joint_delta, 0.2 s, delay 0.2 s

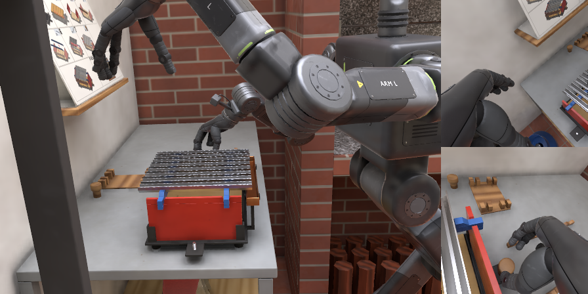R joints 10 40 -10 133 11 -103 86, 410 -316 932, 28 20 -94, 57 -82 0, 44, tips 15 17 124, 24 76 125, 6 76 125, -10 40 66, -21 39 59. L joints 94 25 -39 69 72 -102 16, 560 155 1269, -11 -16 -98, -90 43 3, 96, tips 15 12 123, 21 -106 124, 4 -106 125, -13 -107 122, -28 -104 102. Torso joints 325. Base. Camera 520 922 1364, -12 -94 -31, -99 14 -5

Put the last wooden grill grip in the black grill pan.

R613514517487586427450499t500500500i500500500m500501500r500500499l500500500 L499500500501500501500500t500500500 T501 B500500500
